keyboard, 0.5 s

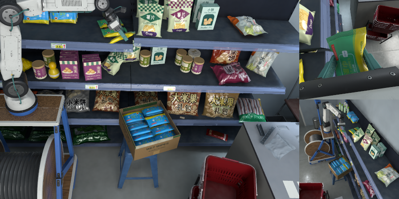R -64 807 1325, 61 79 -4, 14 -16 -98, 66. Camera 1656, 7 70 71, 100 -9 0

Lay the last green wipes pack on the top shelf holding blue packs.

> a101 r19 w54 i1 q2 j3 x1
